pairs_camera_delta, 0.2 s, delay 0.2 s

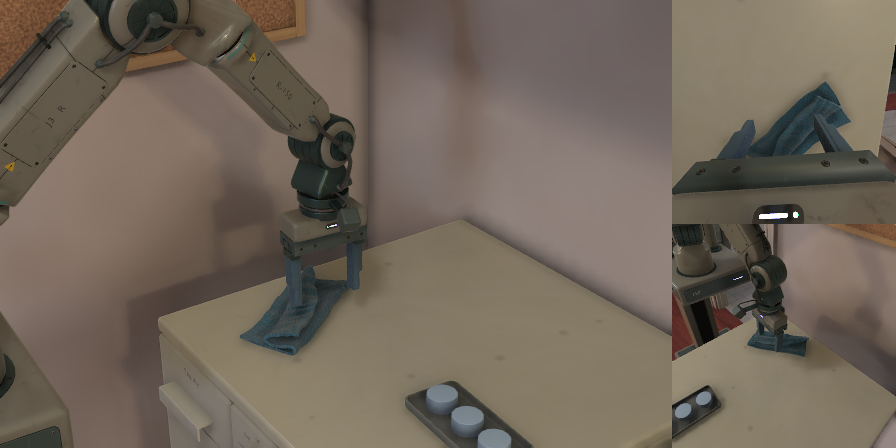R -16 89 1560, 1 90 44, -88 22 -42, 79. Camera 836, -1 -90 -44

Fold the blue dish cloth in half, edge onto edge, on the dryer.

position x=-10 y=-13 z=+4 rotation rx=+0.3 ry=+16.1 rz=+7.9
